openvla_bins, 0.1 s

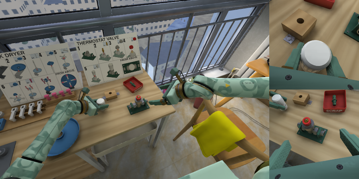R 110 25 563, -60 15 78, 56 -62 55, 105. L -180 82 674, 55 -1 83, 72 52 -47, 44. Camera 594, 0 -67 -74

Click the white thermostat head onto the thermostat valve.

128 128 128 128 128 128 242 128 125 124 128 128 128 78
